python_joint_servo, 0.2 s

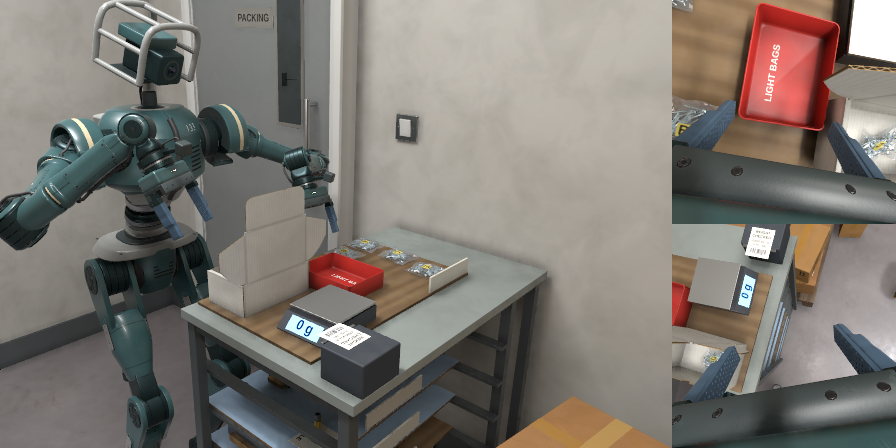R joints 69 44 -40 109 -109 101 23, 511 -198 293, 45 23 -86, 47 -88 1, 110. L joints 33 62 -34 134 -127 90 54, 414 257 136, 46 -4 -89, -2 -100 3, 108. Torso joints 423. Base. Camera 1453 -785 664, -65 69 -32, 73 69 2
right.servo_j([1.209, 0.767, -0.697, 1.906, -1.900, 1.757, 0.403])
right.gripper.move(0.110)
left.servo_j([0.573, 1.087, -0.598, 2.344, -2.218, 1.566, 0.934])
left.gripper.move(0.108)
torso.move(0.423)
base.move(0.000, 0.000, 0.000)

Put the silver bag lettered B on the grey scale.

left.servo_j([0.541, 1.124, -0.568, 2.308, -2.230, 1.579, 1.039])
